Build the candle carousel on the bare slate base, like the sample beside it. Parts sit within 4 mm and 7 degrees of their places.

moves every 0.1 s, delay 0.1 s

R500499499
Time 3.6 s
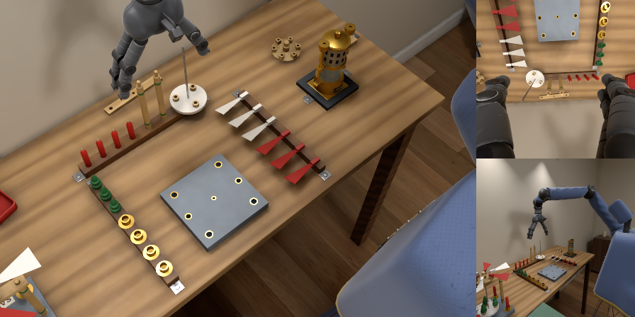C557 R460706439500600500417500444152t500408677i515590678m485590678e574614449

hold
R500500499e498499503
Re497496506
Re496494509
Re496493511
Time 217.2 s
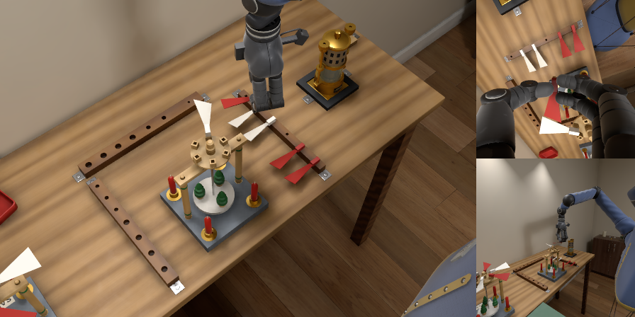C557 R506718433501600502521502402003t500485659i515510661m485511660e606609473

R468467473502518500500e474481468
R465477471501518500500e466491474
R461492470501517500500e460498475
R460506468501516500500e459496469
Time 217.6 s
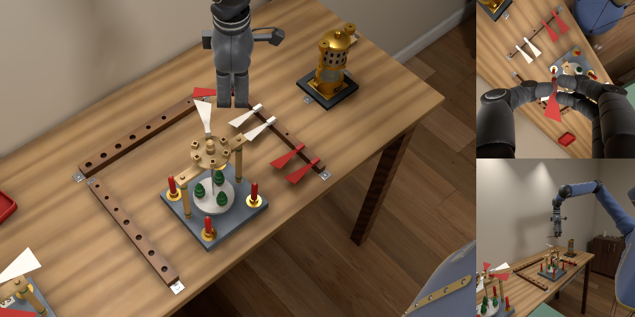C557 R493705422502600503495503400003t500485659i515510661m485511660e595599458

R461516468502516501500e458501471
R466520471502515501500e459510482
R479526482501511501500e469517497
R491527493500506501500e482517507
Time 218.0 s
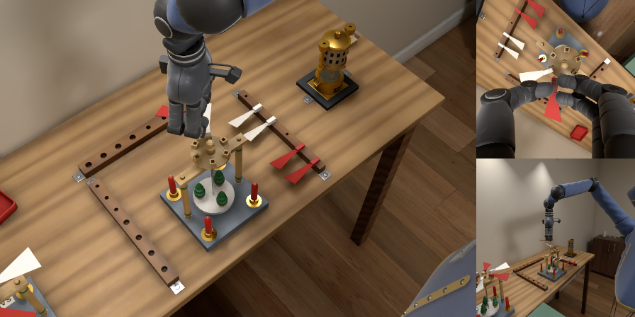C557 R477710409503600505471506404003t500485659i515510661m485511660e576599446

R499517498500503501500
hold
hold
hold
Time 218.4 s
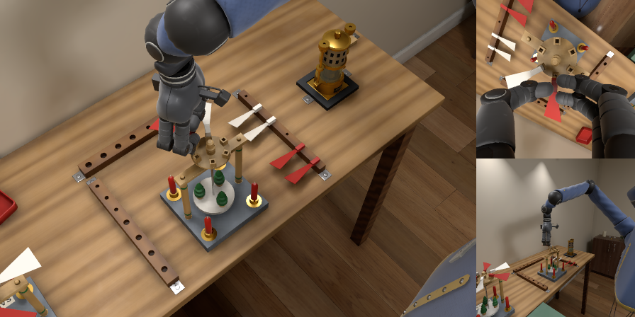C557 R474718408503600505465506406003t500485659i515510661m485511660e572604447

R499498500495499500500
R499497501491499501500
R499498503490499501500
R499500502491500501500
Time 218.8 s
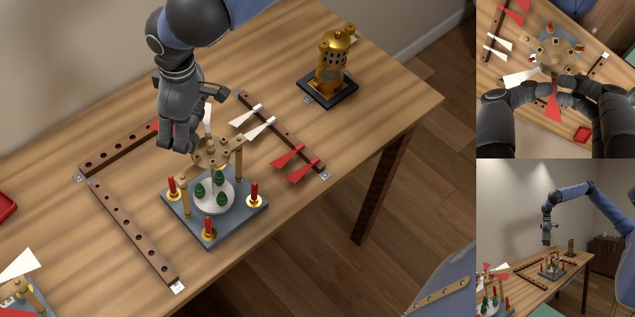C557 R474717407502600499466500406003t500485659i515510661m485511660e573606452

R499500499494500500500
R500499498
hold
hold
